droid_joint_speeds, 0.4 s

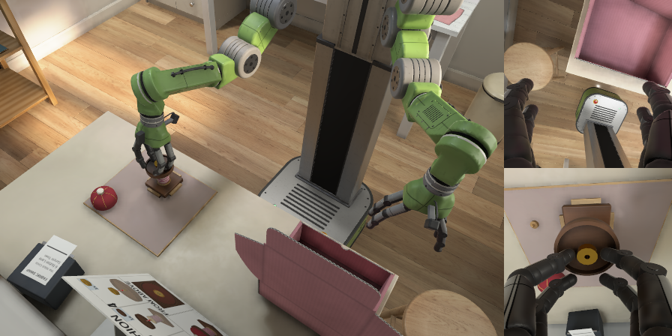R joints 7 8 35 67 43 -121 -56, 595 -249 113, 21 0 -98, -2 100 0, 29, tips 18 -23 146, 18 23 146, -18 22 146, -18 -23 147. L joints 35 -29 96 45 135 139 -156, 433 398 214, 14 -7 -99, 32 -94 11, 126, tips 18 74 147, 18 -74 147, -18 -74 147, -18 74 147. Torso joints 748. Base. Camera 984 405 974, -49 -39 -78, -61 79 -1

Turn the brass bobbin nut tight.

[0.03, 0.02, -0.02, 0.00, 0.13, -0.04, -0.44, 0.77, 0.000, 0.000, 0.000, 0.000, 0.000, 0.000, 0.000, 0.000, 0.000, 0.000, 0.000, 0.000, 0.00, 0.00, 0.00, 0.00, 0.00, 0.00, 0.00, 0.00, 0.000, 0.000, 0.000, 0.000, 0.000, 0.000, 0.000, 0.000, 0.000, 0.000, 0.000, 0.000, 0.000, 0.000, 0.000, 0.000]
